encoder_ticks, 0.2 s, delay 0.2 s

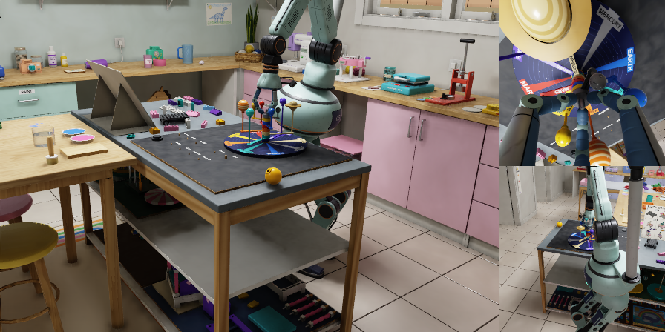R joints 98 32 111 16 33 -14, -91 -490 906, -1 -10 -99, -12 -99 10, 19, tips 0 -16 140, 15 9 142, -16 10 143. Torso joints 260. Base. Camera 638 -2156 1331, -41 85 -34, 90 44 2
3164,2417,3307,2230,2427,1891,19,0,-16,140,15,9,142,-16,10,143,260,0,0,2048

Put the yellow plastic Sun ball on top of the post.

3165,2411,3307,2229,2434,1892,16,0,7,126,-18,-10,112,18,-11,111,260,0,0,2048
